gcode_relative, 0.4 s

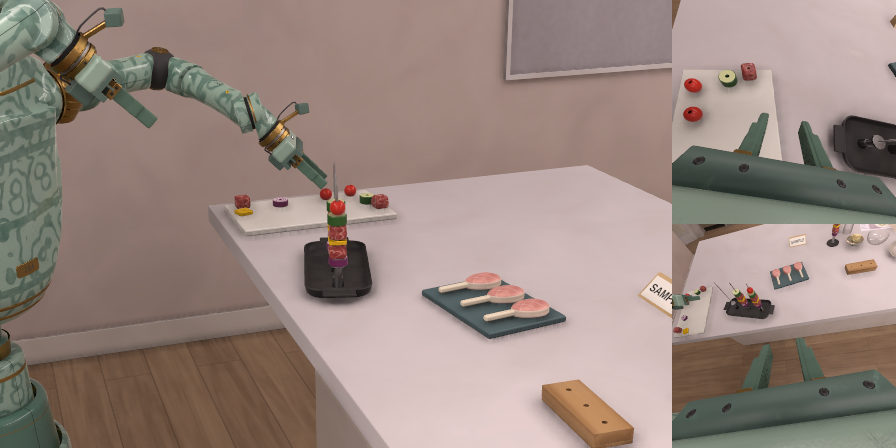R 524 -125 391, 48 52 -70, 74 -68 1, 34. L 490 551 110, 63 32 -71, 44 -90 0, 43. Base. Camera 1447 -1416 734, -40 86 -32, 91 42 -1

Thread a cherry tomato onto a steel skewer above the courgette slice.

T2 G91 G1 X-32.5 Y83.2 Z-20.4
